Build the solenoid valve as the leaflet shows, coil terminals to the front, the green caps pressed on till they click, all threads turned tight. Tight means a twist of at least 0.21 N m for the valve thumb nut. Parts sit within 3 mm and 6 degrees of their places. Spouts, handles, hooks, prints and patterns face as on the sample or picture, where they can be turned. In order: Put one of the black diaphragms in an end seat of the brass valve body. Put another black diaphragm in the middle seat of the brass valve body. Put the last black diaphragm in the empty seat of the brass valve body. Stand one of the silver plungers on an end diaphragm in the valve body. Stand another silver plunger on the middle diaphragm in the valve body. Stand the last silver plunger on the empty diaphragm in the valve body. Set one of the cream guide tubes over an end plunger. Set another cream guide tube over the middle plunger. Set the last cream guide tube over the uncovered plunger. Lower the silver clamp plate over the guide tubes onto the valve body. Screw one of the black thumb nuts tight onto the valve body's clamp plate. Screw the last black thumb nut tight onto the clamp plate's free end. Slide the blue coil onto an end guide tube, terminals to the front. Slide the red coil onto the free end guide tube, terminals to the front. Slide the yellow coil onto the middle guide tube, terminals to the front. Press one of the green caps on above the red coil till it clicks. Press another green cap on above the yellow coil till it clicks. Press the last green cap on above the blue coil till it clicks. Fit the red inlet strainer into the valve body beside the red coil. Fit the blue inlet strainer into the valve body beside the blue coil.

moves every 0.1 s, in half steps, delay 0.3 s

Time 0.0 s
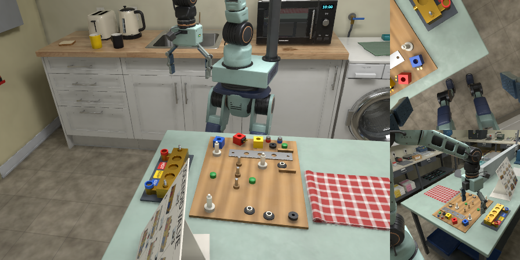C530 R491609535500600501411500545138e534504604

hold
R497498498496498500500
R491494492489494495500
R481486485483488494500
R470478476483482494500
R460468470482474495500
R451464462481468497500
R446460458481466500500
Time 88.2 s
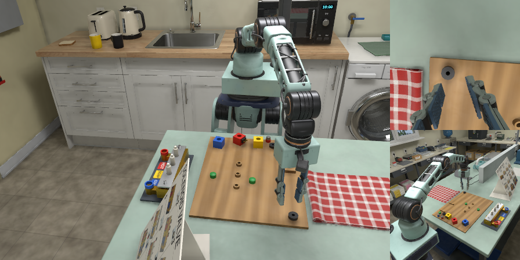C530 R558656417500600501401500486040e557566501

hold
hold
hold
R500508500
R499518502
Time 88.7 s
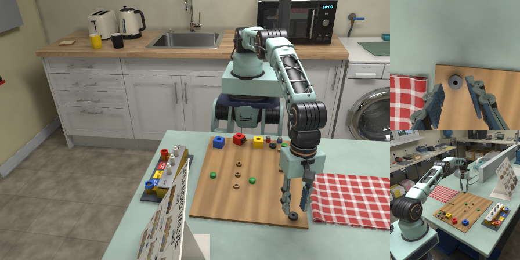C530 R562662414500600501401500485040e558572500

R499528502500502500500
R499530502
R500526500
R500518500
hold
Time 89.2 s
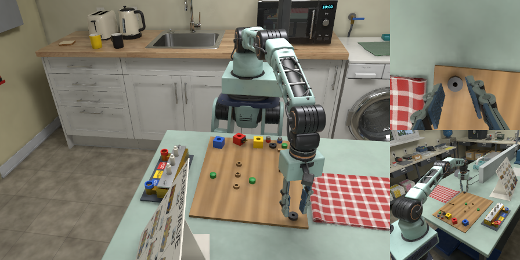C530 R561665414500600500401500485040e557573500

hold
hold
R500500500500500500460
hold
hold
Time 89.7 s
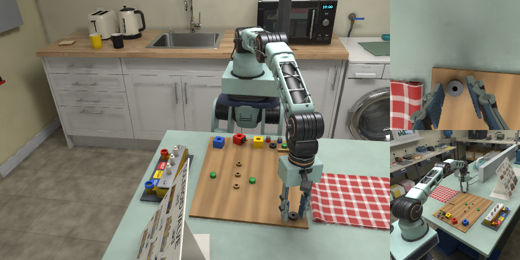C530 R561669415500600500401500485040e557575499

hold
hold
hold
hold
hold
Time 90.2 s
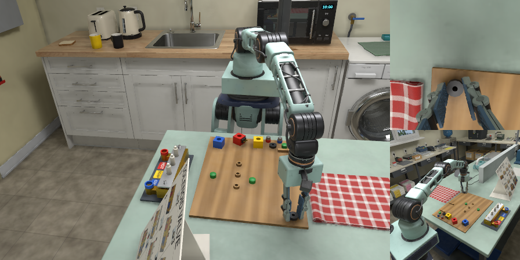C530 R561669415500600500401500485027e557575499

R500490500
R498478503500498500500
R492470512500490500500
R485470524500480500500
R474476538500470500500
R466482550500462500500
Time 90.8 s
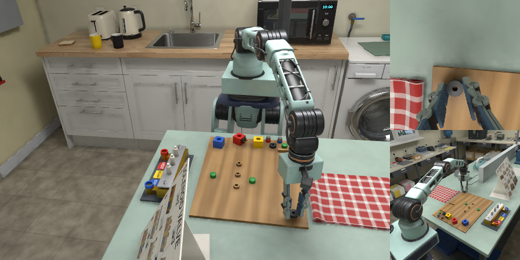C530 R561666415500600500401500484027e557573500

R456484562500452500500e476418534
R452484572502442501500e470420540
R445484583502434501500
R438484591502428501500
R430482595502422501500
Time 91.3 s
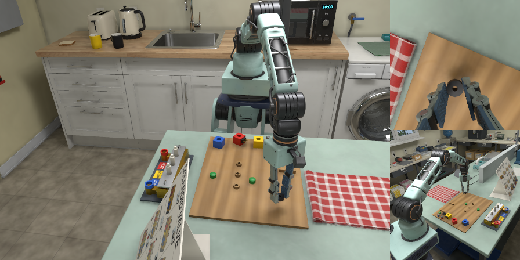C530 R552660428500600499413500450027e552553506

R429480593502420501500
R426480590503418502500
R421480587503420502500
R417482582502422501500
R412482579502418501500
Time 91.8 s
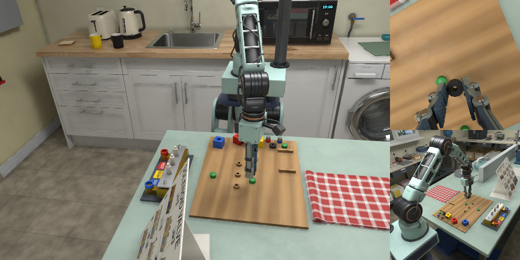C530 R535655452500600499467499406027e538533522

R411480574502420501500
R408482570502420501500
R403482567503420502500
R404482562503424502500
R412482556503430499500
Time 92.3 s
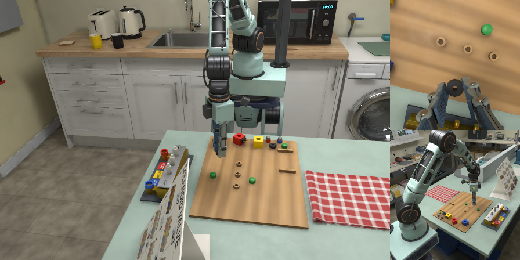C530 R512650473500600499540499408027e523523539

R423486551501436498500
R433490543502444501500e451510552
R444496536502454501500e441518552
R457510527502464501500e435530546
R468524520500474500500e434540541
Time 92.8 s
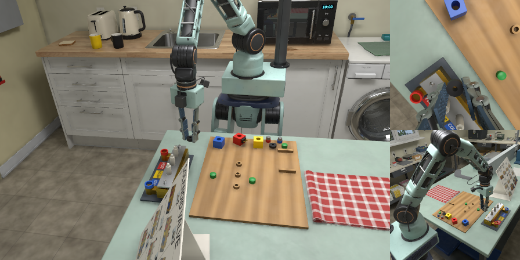C530 R488645488500600500588500452027e510521555

R482528510500486500500e451534526
R492524505e471522508
R500514500e487510501
hold
R500500500
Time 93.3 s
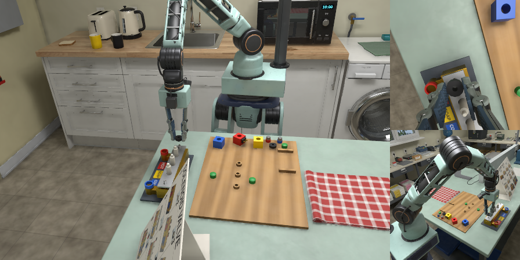C530 R479649494500600500597500475027e494529566

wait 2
R501506498
R501512498e488512500
R499516497e482518503
R500516500e483516504
R501516498
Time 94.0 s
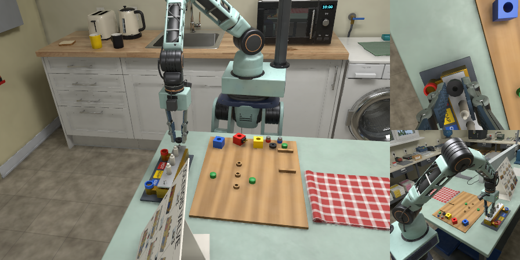C530 R479650494500600500597500475027e492531565

R501514498
R500508500
hold
hold
R500502500500532500500
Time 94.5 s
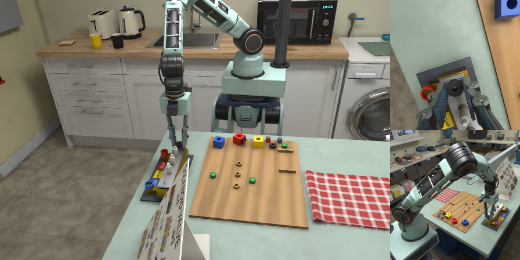C530 R479655493500600500597500475027e489534565

R500502500500568500500
R500502500499592502500
R500502500499604502500
R500502500498612499500
R500502500498612499500
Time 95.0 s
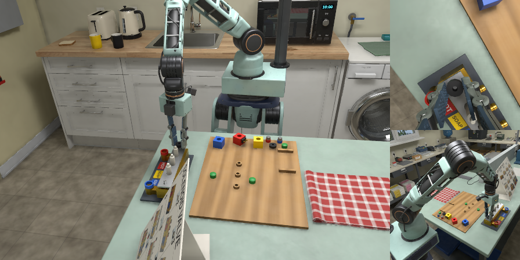C530 R479655493500600500584500445027e490533564

R501502498500614500500
R501502498500614500500
R501502498499614502500
R501502498500612500500
R501502498498612499500
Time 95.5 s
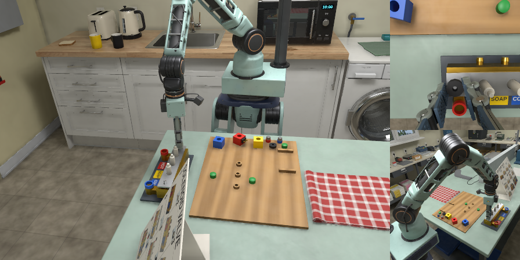C530 R479655493500600500506500400027e499527558

R501500498497614501500
R501500498497614501500
R501500498500614500500
R501500498500612500500
R502500497500614500500
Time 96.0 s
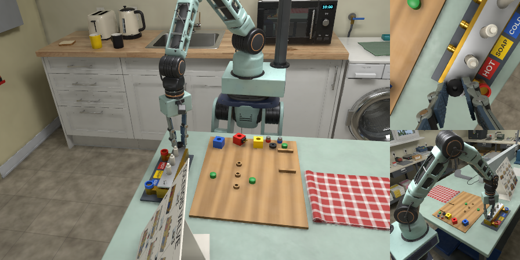C530 R479655494500600500410500456027e507524551

R502500497498612499500
R502500497498614499500
R502500497498614499500e522500483
R502500497498612499500
R502500497498612499500
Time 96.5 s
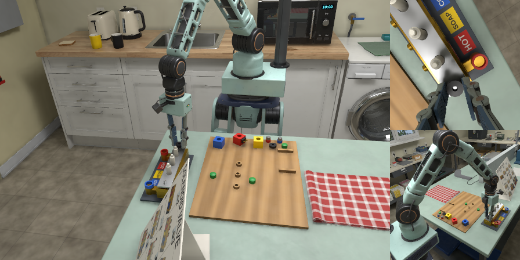C530 R479655494500600500418500557027e515523545

R502500497498614499500
R502500497497612498500
R502500497497614498500
R503500495498614499500
R503500495498612499500
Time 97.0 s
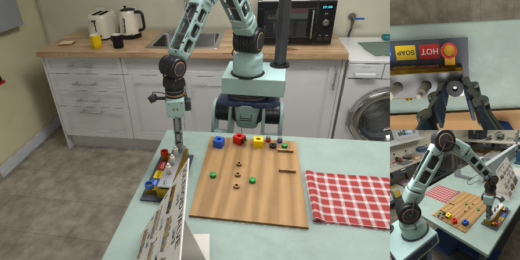C530 R479655494500600501509499600027e522523539

R503500495498612499500
R503500495498612499500
R503500495498612499500
R503500495498608499500
R503500495498600499500
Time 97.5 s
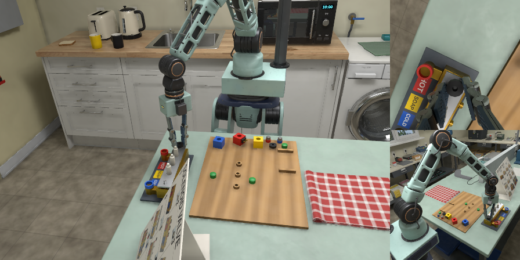C530 R479655494500600500592500540027e530525533

R503500495498582499500
R503500495498548499500
hold
hold
hold
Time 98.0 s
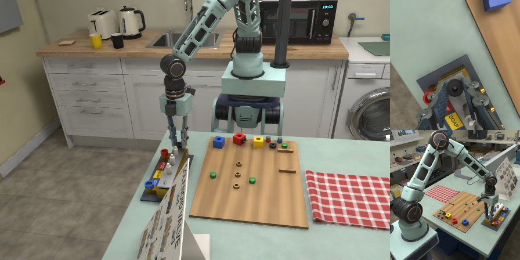C530 R479655494499600500589501455027e538527527

R502500494499498497510
R502500494499498497509
hold
R502502501500500500500
R502502501500482500500
R502500501500448500500
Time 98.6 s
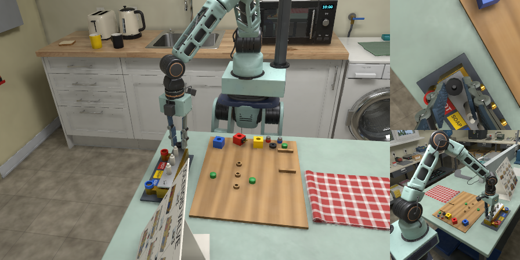C530 R479655493500600500588500453034e538528527

R499500502499418502500
R499500502499398502500
R500500500502388501500
R500498500502382501500
R500500500499382502500e465488530
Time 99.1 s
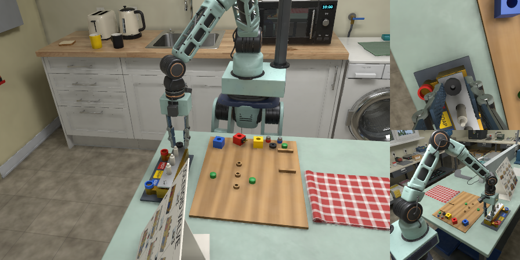C530 R479656493500600500599500486036e535527529

R499500502499384502500
R499498502500384500500
R500500500502384501500
R500500500502384501500
R500500500500386500500
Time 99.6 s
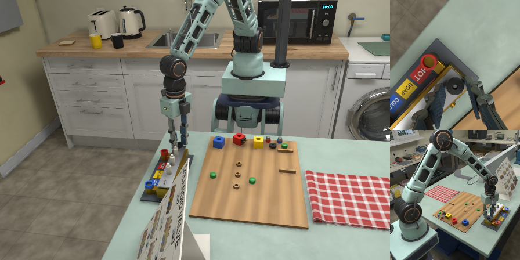C530 R479656493500600500568500573036e527524536

R499500502500386500500
R499500502500384500500
R500500500500384500500
R500500500502386501500
R500500500502384501500e468504525
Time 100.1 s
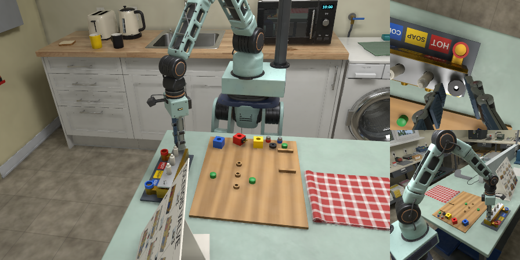C530 R479656493500600500467500594036e519523542

R500500500500382500500
R497500501500384500500
R500502500500384500500
R500502500500384500500
R499500502500382500500
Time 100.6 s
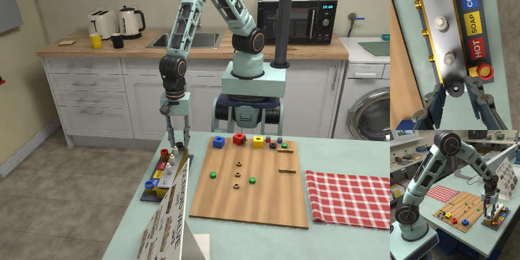C530 R479655493500600500400500503036e511523548

R500500500502386501500
R502502501502384501500
R502502501500384500500
R499500502500384500500
R499500502500384500500
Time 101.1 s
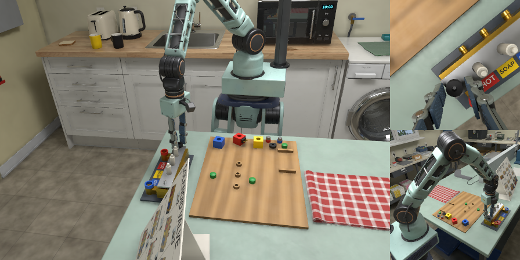C530 R479655493500600500452500412036e503526554

R500500500500384500500e461522527
R500502500500392500500
R500502500500404500500
R500500500502434501500
R502500501502470501500
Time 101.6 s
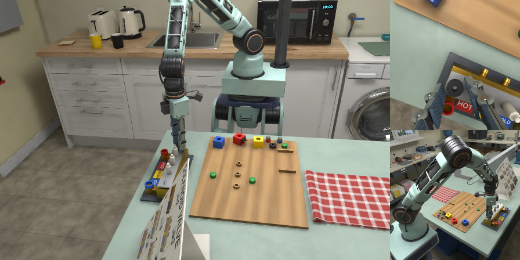C530 R479655493500600500555500416036e495530561

R500500500500494500500
hold
hold
R500500500500500500464
hold
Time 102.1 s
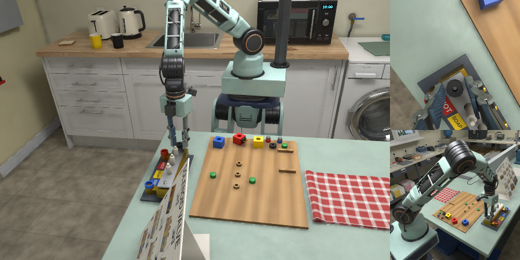C530 R479656493499600500588501453036e490533564

hold
hold
hold
hold
R500500500500518500500
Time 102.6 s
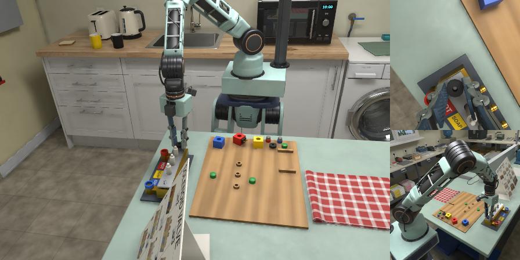C530 R479656493500600500588500453027e490533564

R500500500500552500500
R500500500498582499500
R500500500498602499500
R500500500498612499500
R501500498500616500500
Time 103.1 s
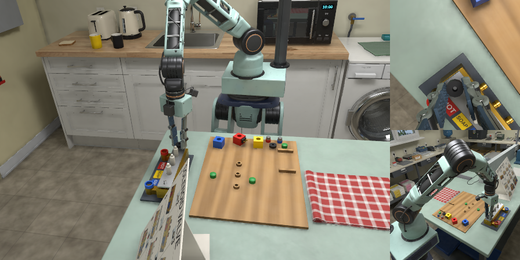C530 R479656493500600500579500438027e492532563

R501498498500618500500
R501498498497618501500
R501498498497616501500
R501498498498614499500
R501498498498616499500
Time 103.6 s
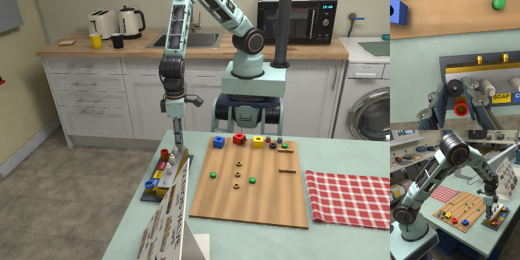C530 R479656494500600501488501401027e500527556

R501498498499616502500
R501498498500618500500
R501498498498616499500
R502498497498616499500
R502498497498616499500e525496483
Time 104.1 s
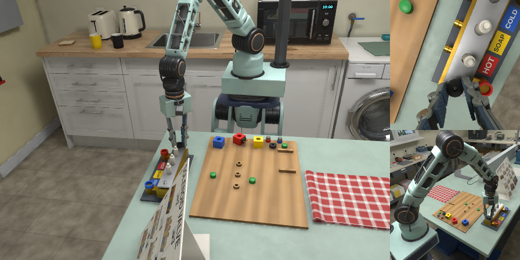C530 R479656494500600500411500455027e509524550

R502498497498616499500
R502498497498616499500
R502498497498616499500
R502498497498616499500
R502498497498614499500
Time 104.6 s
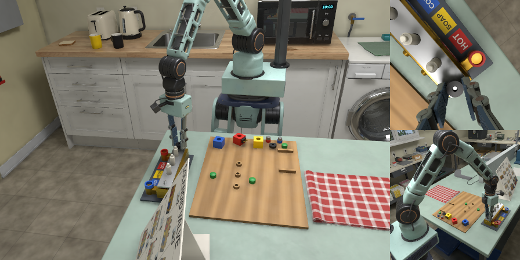C530 R479656494500600500426500567027e516523544

R502498497498616499500
R503498495498616499500
R503498495497616498500
R503498495498614499500
R503498495498616499500
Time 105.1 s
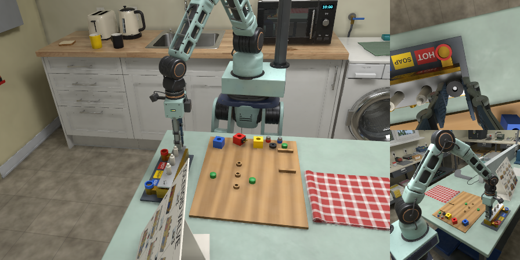C530 R479656494500600501525499597027e524524537

R503498495498618499500
R503498495498616499500
R503498495498608499500
R503498495498592499500
R503498495498564499500
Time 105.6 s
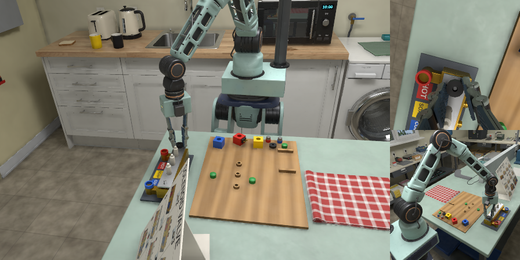C530 R479656494500600500597500522027e532526531

R503498495498530499500
hold
hold
R503498495498498499510
hold
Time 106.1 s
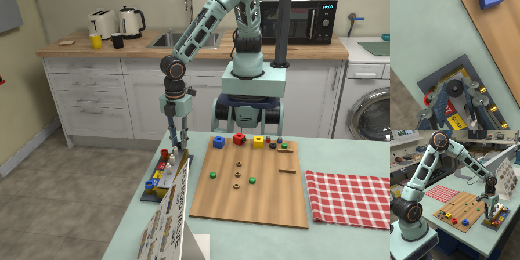C530 R479656494499600500589501454027e538528526

hold
R502500501
R499502502500494500500
R499502502500466500500e484494511
R502500501500432500500
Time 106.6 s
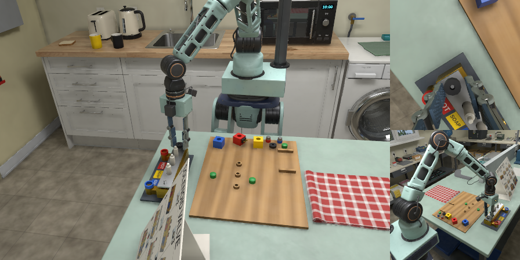C530 R479656493500600500588500453037e538528526

R499498502502406501500
R500500500502392501500
R500500500500386500500
R499500502499384502500
R499500502499382502500
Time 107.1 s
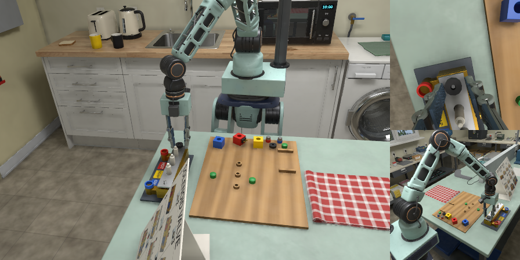C530 R479656493500600500600500495037e534526529

R500500500502384501500
R500498500502384501500
R500500500500382500500
R500500500500384500500
R499500502500384500500e466498528
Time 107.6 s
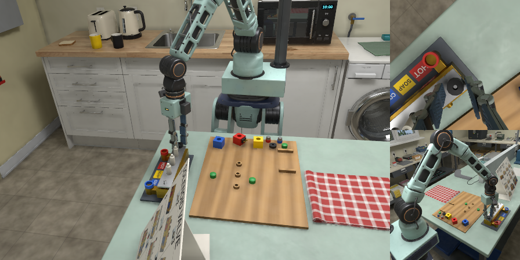C530 R479656493500600500551500586037e526524536

R500500500500384500500
R499500502500384500500
R500500500502386501500
R500500500501386503500
R500500500500384500500
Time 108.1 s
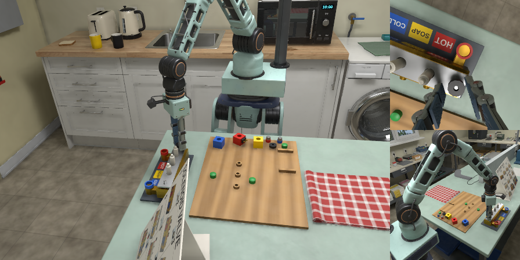C530 R479656493500600500446500584037e518523543

R499500502500384500500
R499500502500384500500
R502502501502384501500
R500502500502384501500e465510525
R500500500500384500500
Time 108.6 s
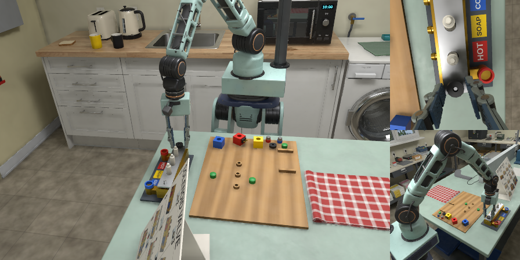C530 R479656493500600500400500492037e511524548

R499500502500384500500
R502502501502386501500
R500500500502384501500
R500500500500384500500
R499500502501382498500
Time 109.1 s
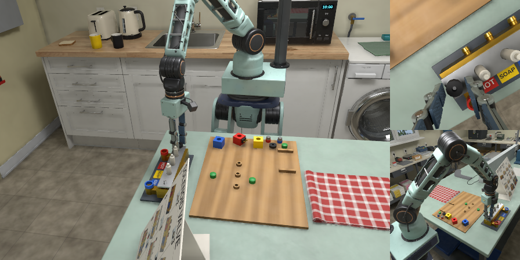C530 R479656493500600500461500408037e502526555

R500502500503386499500
R500502500500398500500
R500500500500418500500
R499500502500454500500
R500500500500484500500
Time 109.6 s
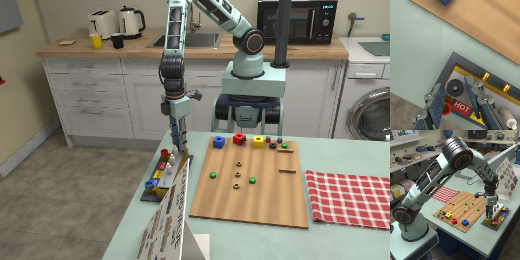C530 R479656493500600501564500423037e493531561

R500500500
hold
R500500500500500500463
hold
hold
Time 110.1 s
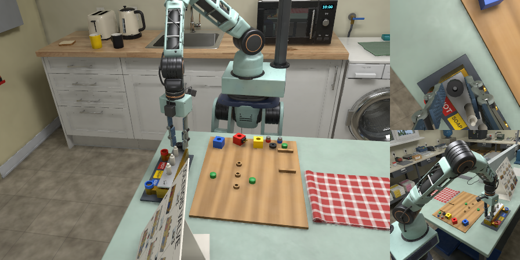C530 R479656493500600500588500453037e491533564

hold
hold
hold
R500500500500506500500
R500500500500534500500
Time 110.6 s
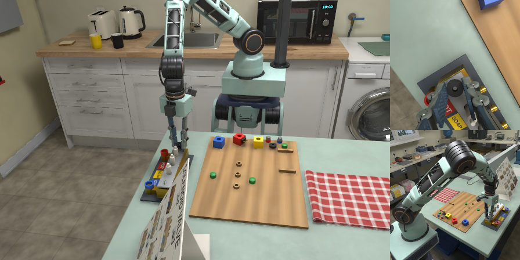C530 R479656493500600500588500453027e491533564

R500500500500568500500
R500500500498594499500
R500500500498610499500e525484483
R500500500500616500500
R501500498500616500500
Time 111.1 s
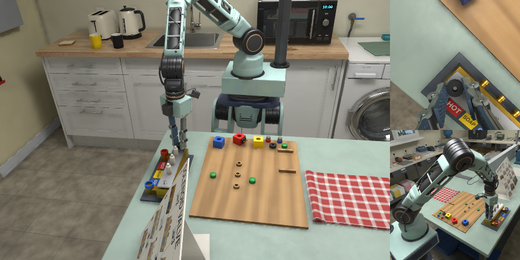C530 R479656493500600500567500426027e493531562

R501500498497614501500
R501500498497618501500
R501500498498618499500
R501498498498616499500
R501498498499614502500
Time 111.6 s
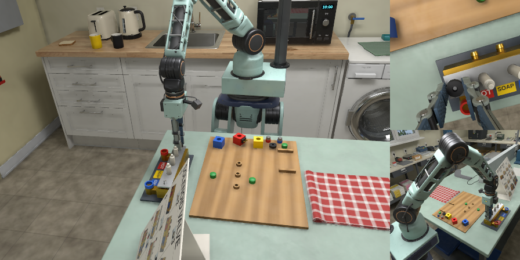C530 R479656494500600500478500402027e501527556

R501498498500616500500
R501498498500618500500
R501498498498618499500
R502498497498614499500
R502498497498616499500
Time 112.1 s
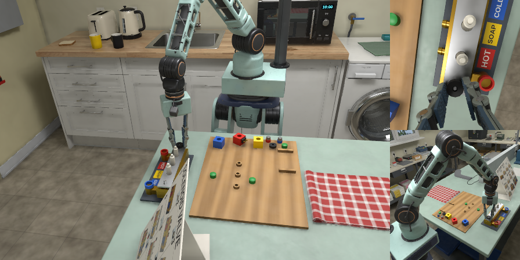C530 R479656494500600500401500487027e509524549

R502498497498614499500
R502498497498618499500
R502498497498616499500
R502498497498616499500
R502498497498614499500
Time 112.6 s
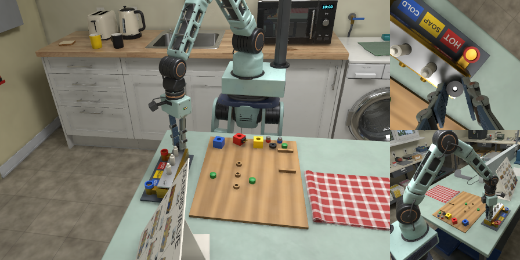C530 R479656494500600500442500581027e517523543

R502498497497616498500
R503498495497618498500e522502483
R503498495498618499500
R503498495498616499500
R503498495498616499500
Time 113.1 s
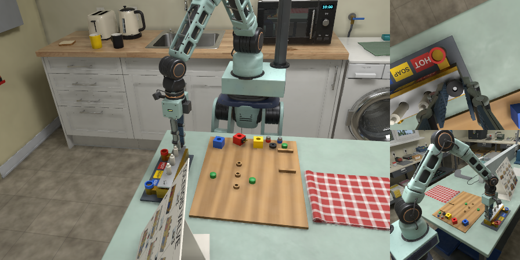C530 R479656494500600501545499589027e525524537

R503498495498616499500
R503498495498612499500
R503498495498602499500
R503498495498582499500
R503498495498548499500
